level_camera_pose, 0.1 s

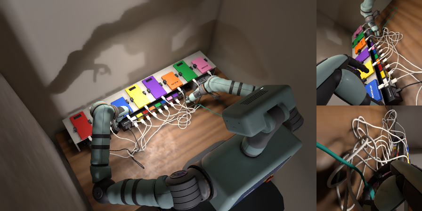R 208 1243 845, -27 88 39, -82 0 -57, 4, tips 14 28 90, 15 50 92, 6 38 53. L -134 1032 588, -7 100 5, -66 0 -76, 51, tips 13 4 104, 13 -82 105, 5 -37 62. Base. Camera 2074, 2 84 54, 100 -2 0
R552811461473588539418500443004t500500500i500500500m500500500 L467758397493600505434500424051t500500500i500500500m500500500 B500500500

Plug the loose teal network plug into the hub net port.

R549811460474588539417500444000t501509496i501490496m500500499 Lt499500500i501499500
